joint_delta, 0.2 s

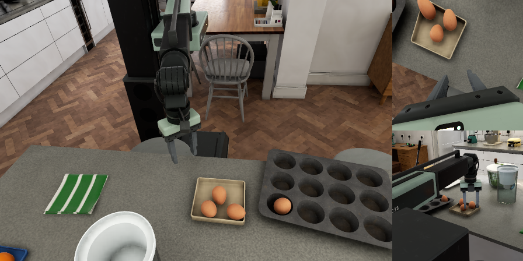R joints 80 248 0 -89 -28, 189 -759 1013, 1 -1 -100, -78 -62 0, 55. Torso joints 769. Camera 347 -1276 1571, -16 74 -65, 99 16 -7

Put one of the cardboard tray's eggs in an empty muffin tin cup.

R475532500507610500
